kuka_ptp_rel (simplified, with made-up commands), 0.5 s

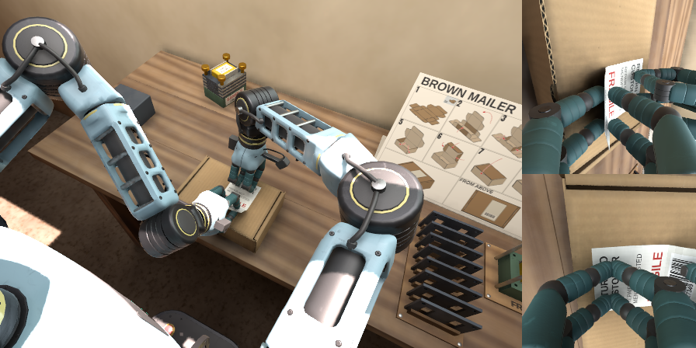R joints 102 15 -109 79 -67 81 61, 470 -31 926, -17 1 -99, -99 4 17, 0, tips 19 -2 128, 19 7 130, -19 6 130, -19 -3 128. L joints 111 3 -115 127 -126 84 129, 389 -27 939, 71 -3 -71, 71 -3 71, 1, tips 18 7 131, 19 -10 131, -19 -11 131, -19 7 131. Torso joints 675. Base. Camera 112 -210 1512, 55 22 -81, 43 -90 5

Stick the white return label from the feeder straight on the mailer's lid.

R: PTP_REL {A1 0.07, A2 0.06, A3 0.00, A4 0.20, A5 -0.02, A6 -0.04, A7 0.13}
R: GRIP(0.5)
L: PTP_REL {A1 0.55, A2 0.63, A3 0.69, A4 0.07, A5 0.69, A6 -0.04, A7 -0.85}
L: GRIP(33.3)
L: SET_thumb({thumb_x 0.5, thumb_y 7.9, thumb_z 0.1})
L: SET_index({index_x 0.0, index_y -14.2, index_z -0.8})
L: SET_middle({middle_x 0.0, middle_y -4.9, middle_z 0.2})
L: SET_ring({ring_x 0.0, ring_y 8.4, ring_z 0.4})
